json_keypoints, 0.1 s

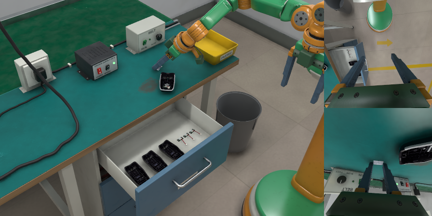R 327 -558 181, 22 -58 -79, 94 35 1, 29. L 273 -52 353, 0 0 -100, 0 100 0, 80. Camera 1041 245 961, -50 -54 -68, -75 66 2
{"right": {"points": [299.8, -488.8, 275.2, 303.9, -566.5, 180.6, 349.7, -549.4, 181.2]}, "left": {"points": [272.6, -52.4, 473.0, 272.6, -2.3, 353.1, 272.6, -102.3, 352.9]}}

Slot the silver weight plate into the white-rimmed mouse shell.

{"right": {"points": [302.3, -489.1, 273.6, 319.3, -560.6, 178.2, 338.1, -553.6, 178.5]}, "left": {"points": [274.4, -52.4, 472.4, 274.3, -2.3, 352.5, 274.3, -102.3, 352.4]}}
